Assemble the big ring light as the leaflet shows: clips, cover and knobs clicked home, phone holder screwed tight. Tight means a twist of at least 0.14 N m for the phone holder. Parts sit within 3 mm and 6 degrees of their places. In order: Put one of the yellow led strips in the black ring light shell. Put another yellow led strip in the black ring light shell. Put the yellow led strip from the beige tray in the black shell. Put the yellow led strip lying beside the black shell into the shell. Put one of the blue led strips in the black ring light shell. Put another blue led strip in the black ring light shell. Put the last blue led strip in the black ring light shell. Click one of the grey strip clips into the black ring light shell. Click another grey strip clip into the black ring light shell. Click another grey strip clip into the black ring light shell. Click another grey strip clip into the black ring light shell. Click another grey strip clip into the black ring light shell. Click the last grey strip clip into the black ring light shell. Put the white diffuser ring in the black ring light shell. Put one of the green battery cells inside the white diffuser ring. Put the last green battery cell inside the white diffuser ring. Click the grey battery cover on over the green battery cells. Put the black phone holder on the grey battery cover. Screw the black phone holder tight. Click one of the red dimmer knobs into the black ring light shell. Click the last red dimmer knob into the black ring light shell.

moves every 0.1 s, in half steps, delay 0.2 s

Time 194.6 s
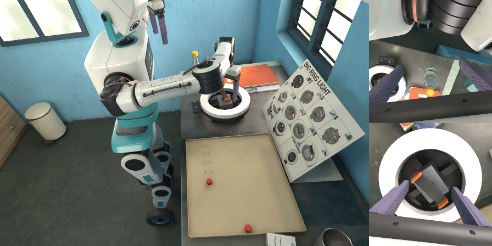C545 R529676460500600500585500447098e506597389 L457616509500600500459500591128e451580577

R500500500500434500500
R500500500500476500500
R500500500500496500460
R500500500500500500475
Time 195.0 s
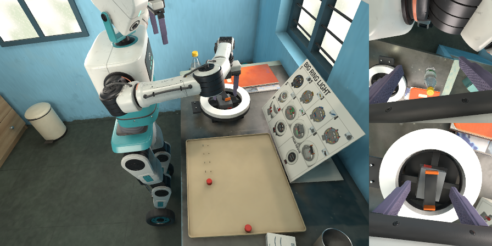C545 R529676460500600500598500518078e507599389 L457616509500600500459500591128e451580577

hold
hold
R500500500500526500500
R500500500500554500500
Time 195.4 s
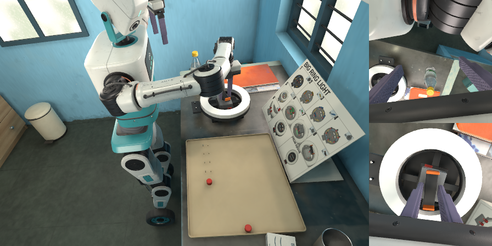C545 R529676460500600500598500520033e507600389 L457616509500600500459500591128e451580577

R500500500500584500500
R500500500500606500500e497484502
R500500500500616500500
R500500500500618500500
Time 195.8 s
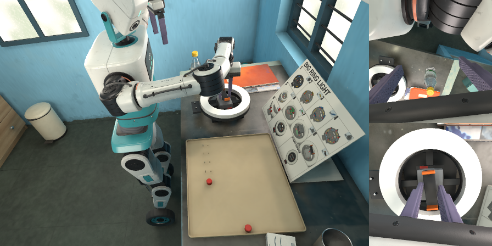C545 R529676460500600500598500482033e507599389 L457616509500600500459500591128e451580577

R500500500500618500500
R501500502500618500500
R500500500500618500500
R500500500500618500500e495478503
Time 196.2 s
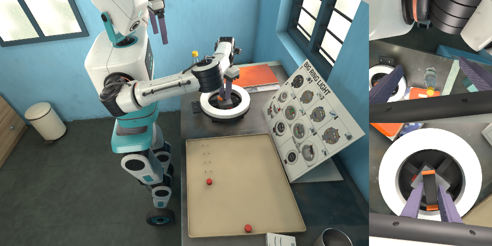C545 R529676460500600500548500412033e506596390 L457616509500600500459500591128e451580577

R500500500500618500500
R500500500500616500500
R500500500500616500500
R500500500500618500500
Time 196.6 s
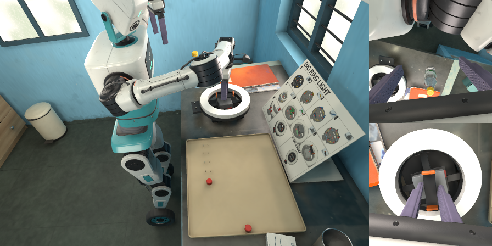C545 R529676460500600500461500408033e505592390 L457616509500600500459500591128e451580577

R500498500500618500500
R500498500498610501540
R500500500500568500540
R500500500500524500540
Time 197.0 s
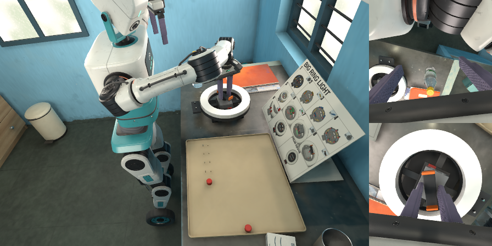C545 R529676460500600500404500472033e504588392 L457616509500600500459500591128e451580577

R502500499500504500540
R500500500500500500540
R500500500500498500537
hold
